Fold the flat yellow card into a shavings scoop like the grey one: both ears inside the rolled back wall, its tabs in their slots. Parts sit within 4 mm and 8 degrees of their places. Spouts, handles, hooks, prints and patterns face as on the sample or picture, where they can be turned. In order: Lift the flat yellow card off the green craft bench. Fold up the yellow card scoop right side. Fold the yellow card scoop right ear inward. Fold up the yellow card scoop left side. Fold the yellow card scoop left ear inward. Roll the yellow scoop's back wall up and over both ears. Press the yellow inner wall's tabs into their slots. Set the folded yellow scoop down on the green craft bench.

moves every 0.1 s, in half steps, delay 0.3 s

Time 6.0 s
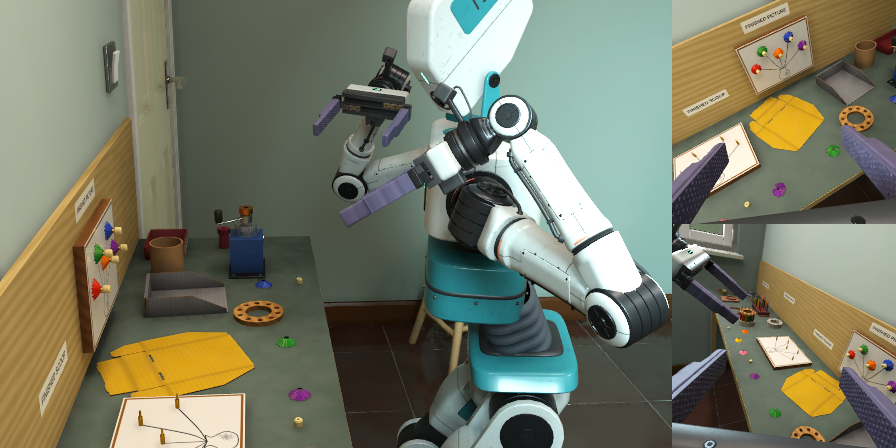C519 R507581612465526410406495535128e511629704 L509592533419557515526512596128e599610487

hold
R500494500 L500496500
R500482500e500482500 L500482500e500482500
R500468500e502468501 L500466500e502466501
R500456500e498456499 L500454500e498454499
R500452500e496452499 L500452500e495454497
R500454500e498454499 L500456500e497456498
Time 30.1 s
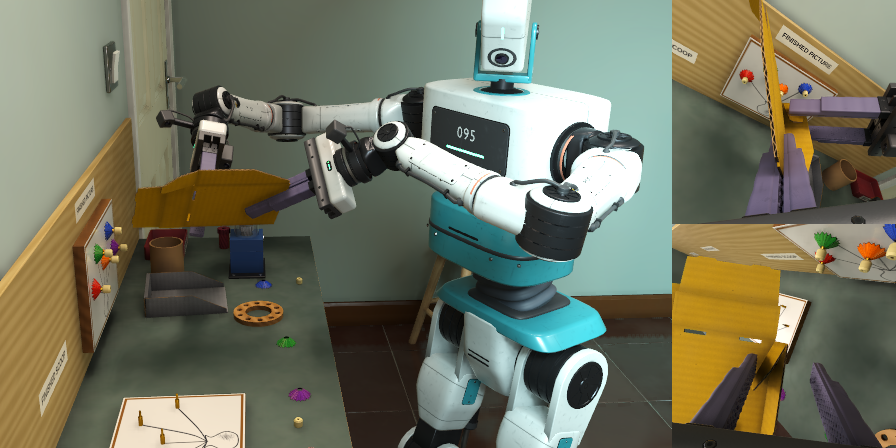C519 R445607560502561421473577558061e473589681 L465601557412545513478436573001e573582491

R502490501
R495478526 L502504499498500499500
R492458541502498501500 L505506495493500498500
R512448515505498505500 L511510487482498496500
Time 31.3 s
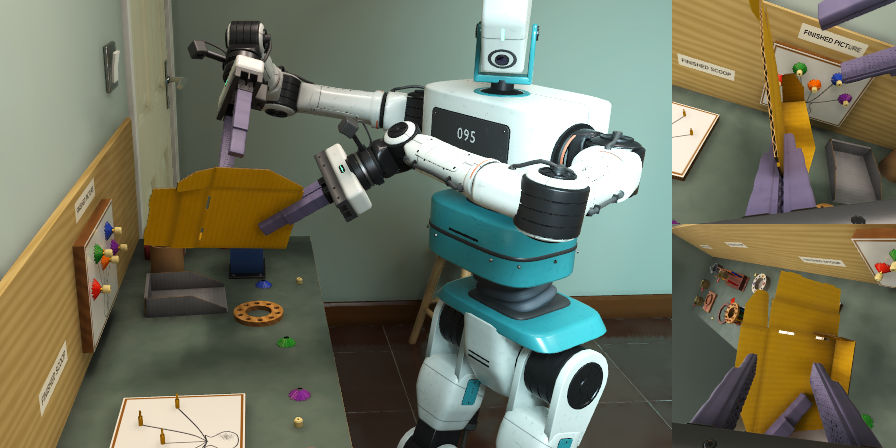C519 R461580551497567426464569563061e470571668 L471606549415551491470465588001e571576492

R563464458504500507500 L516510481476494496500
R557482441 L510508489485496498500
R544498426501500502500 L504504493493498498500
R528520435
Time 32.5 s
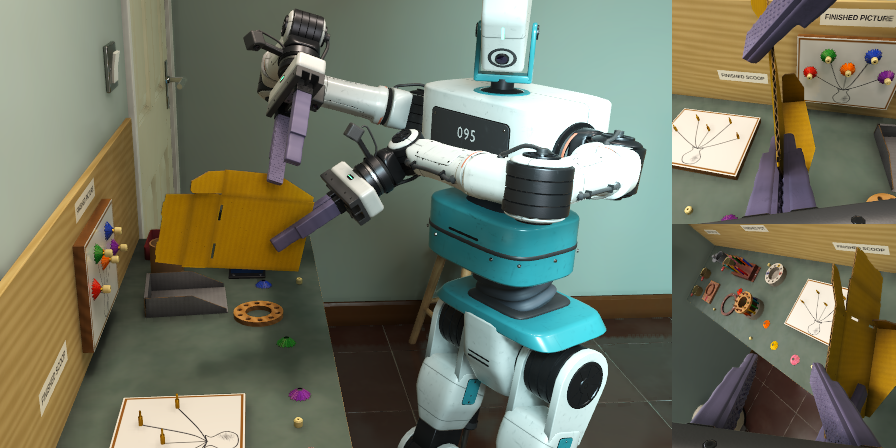C519 R480578534492570429458562566060e472562649 L476610543418551473463490592001e567571495

R468514527496502493500 L484486517529504507500
R470520518498502492500 L482484517529506507500
R473522509498502492500 L482482519529506507500
R479522499496502493500 L482482517529504507500e514510490
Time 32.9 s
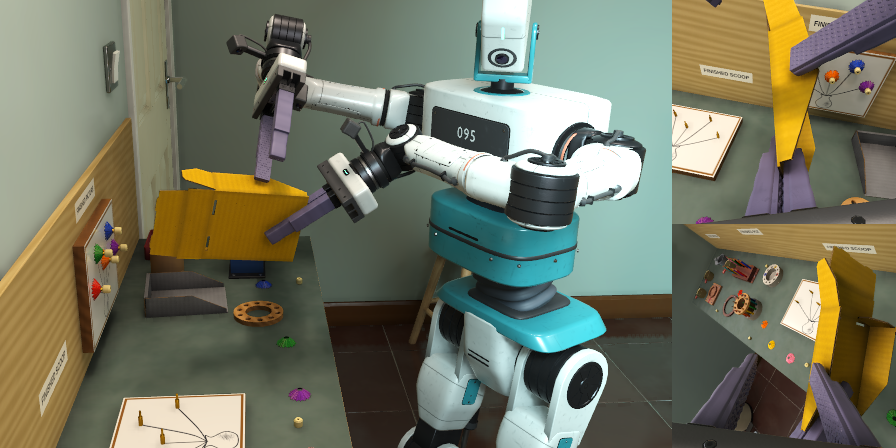C519 R475579541496568427462567564060e470566656 L473608547416552483467476591001e568573494

R483522492496502493500 L484482517527504507500
R490522484496500493500 L486482518524504506500
R496520478498500494500 L488482516520504505500
R502518483 L493484514510504506500
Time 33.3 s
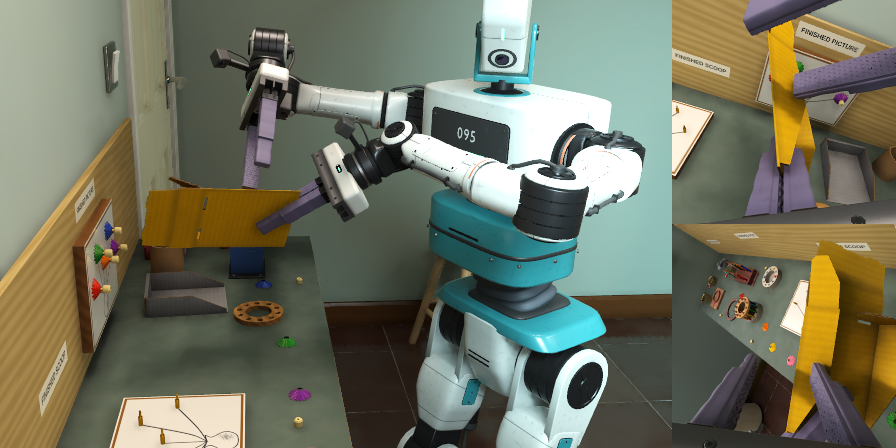C519 R469583542499565424467572561060e470572661 L469605552414551499472455585001e572576492

R505516488499500498500
L498484515
hold
hold
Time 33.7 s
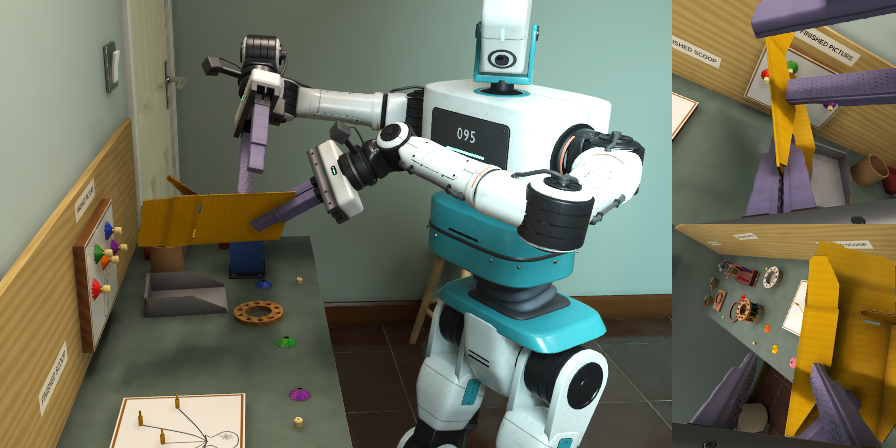C519 R468584540500564423469573561061e469573660 L468605552414551504472446579002e573578491

hold
hold
hold
hold
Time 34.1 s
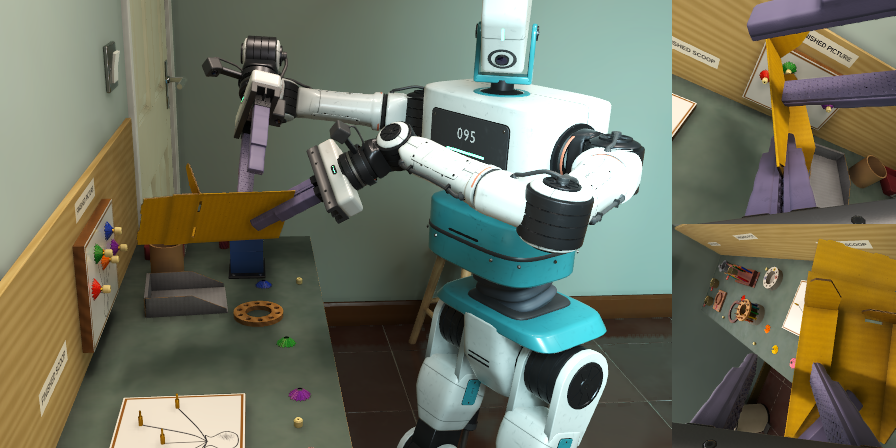C519 R468585540500564423469573561061e469573660 L468605552414550504472446579002e572579491

hold
hold
hold
R505508495
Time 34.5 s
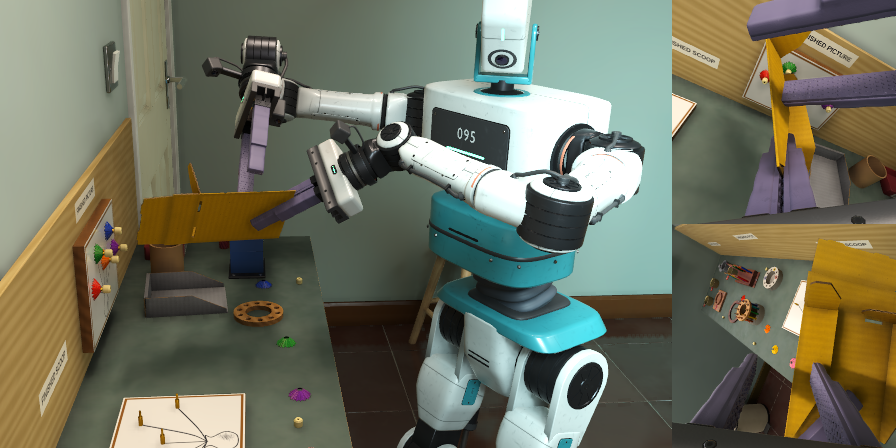C519 R468585540500564423469573561061e469573660 L468605552414550504472446579002e572579491

R501486512
R494462524
R485442504
R472434472
R463454454 L500502500
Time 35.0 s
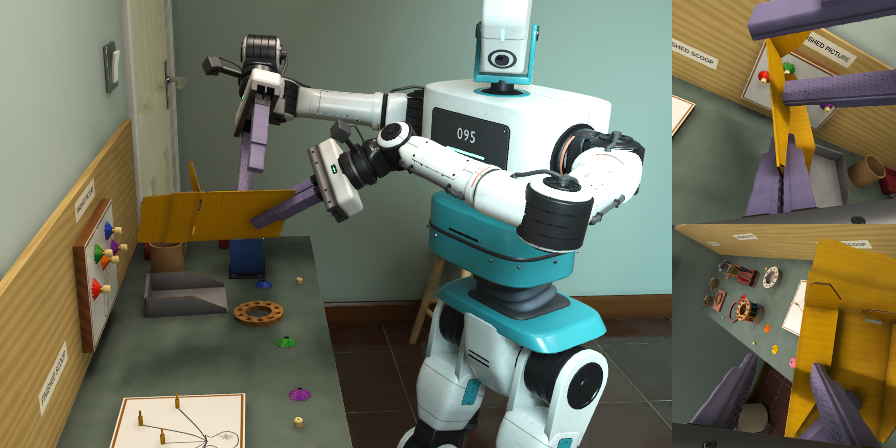C519 R468583541500564423469573561061e470573660 L467604553413549505474446580002e572578491

R457476454 L498500501502500501500
R450486460 L497498503504502501500
R446490461498502499500 L499498502504502501500
R435502468 L499498502504500501500
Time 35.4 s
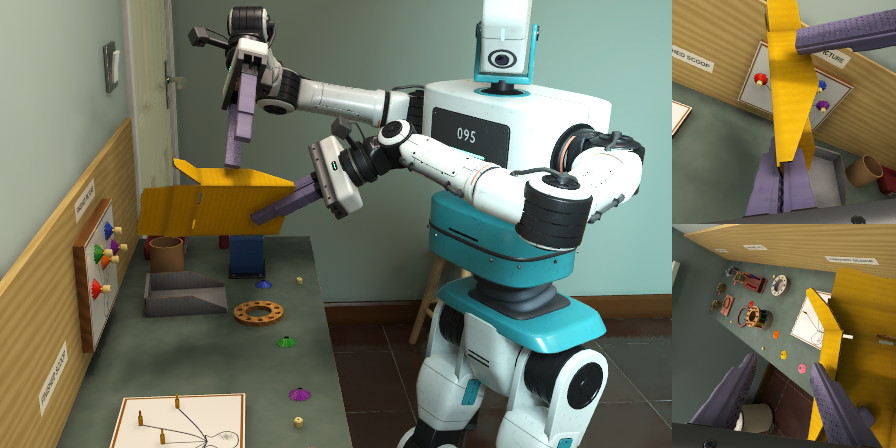C519 R462572537501564423469573561061e470567653 L467603554413549505475447581001e572578492

R424518481498502499500 L497498505506500500500
R434538507 L494496508506502500500
R456552530498502499500 L494496508507502502500
R491550544 L495494505507500502500
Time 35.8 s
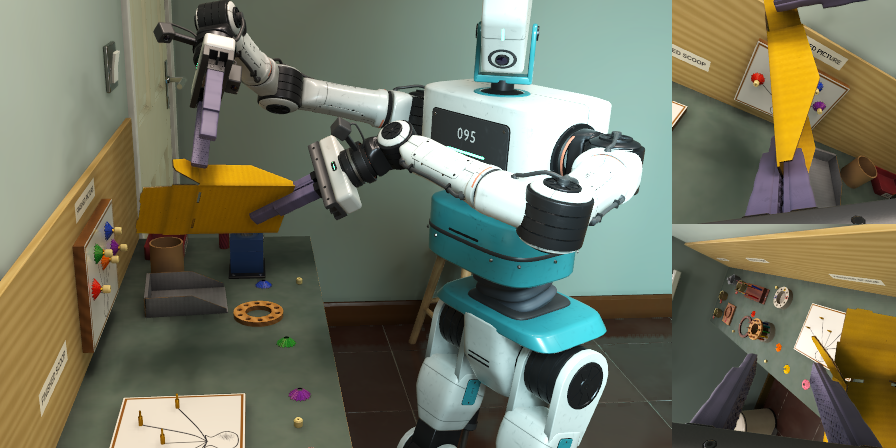C519 R450570529502564423470574560061e472565642 L467602554412548507476444579001e572579491

R521540546498500499500 L497494505507500502500
R543522538498500499500 L497496505507500502500
R557508526 L494492502507500502500
R555494510501500498500
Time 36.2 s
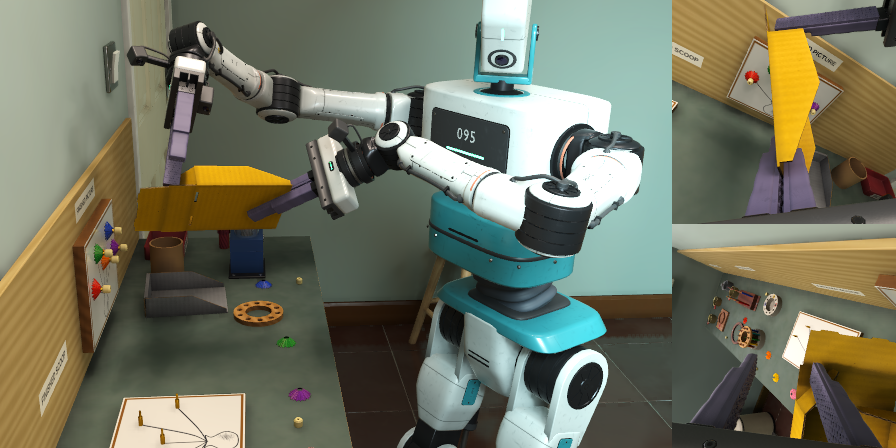C519 R441580533502562422472575559061e471571646 L466602556412547510477439576001e572580491

R543482497
R527480491
R514484490
R504490493
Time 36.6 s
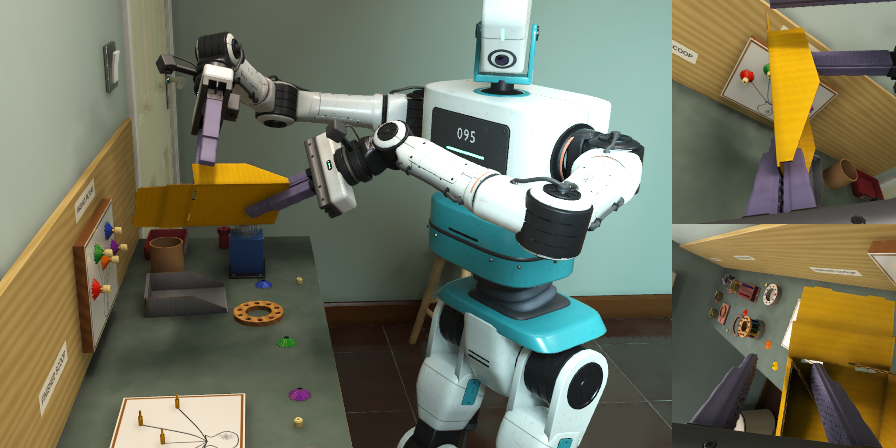C519 R452581539502561421473576559061e469574657 L465601557412546513478436573001e572581491

R498500501
R490526523
R480552543e498526554
R479552545e501526551
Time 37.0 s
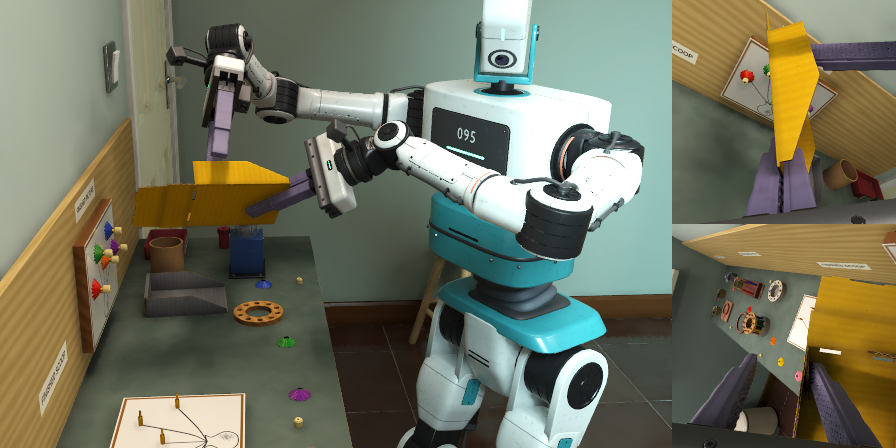C519 R455578538502562421473576559061e470573655 L465601557412546513478436573001e572581491

R486536533
R493520514
R496498507
R493474527500500500500
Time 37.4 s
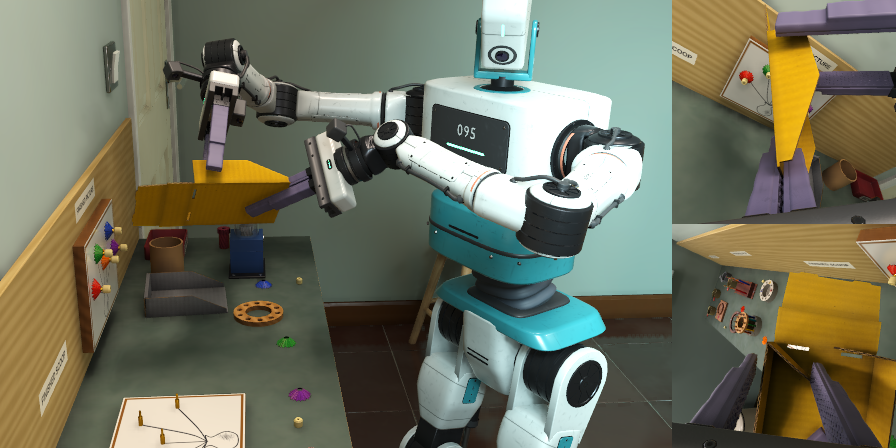C519 R452588546502561421473576559061e470578665 L465601557412546513478436574001e572582491

R485450543499498502494 L505498497504502501500
R480452534494488508500 L525494500512508497500
R483474513489478513492 L542490503519514495500e550492472
R482490503488476516500 L548488502523518494500
